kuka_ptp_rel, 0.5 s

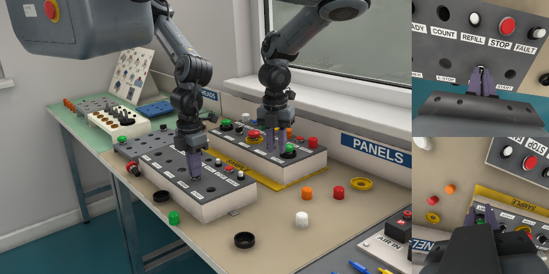R joints 75 38 -111 100 -62 -16 -45, 411 -200 122, 0 0 -100, -26 96 0, 22. L joints 70 -7 -123 99 -63 -24 1, 223 -51 90, 0 0 -100, -25 -97 0, 8. Torso joints 590. Base. Camera -474 -803 601, 66 66 -37, 67 -73 -10

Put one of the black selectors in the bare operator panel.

R: PTP_REL {A1 0.10, A2 0.02, A3 0.05, A4 0.13, A5 -0.12, A6 0.04, A7 0.12}
L: PTP_REL {A1 0.16, A2 0.20, A3 0.21, A4 0.46, A5 -0.29, A6 -0.04, A7 0.22}
L: GRIP(0.0)
SET_torso({t1 -1.1})
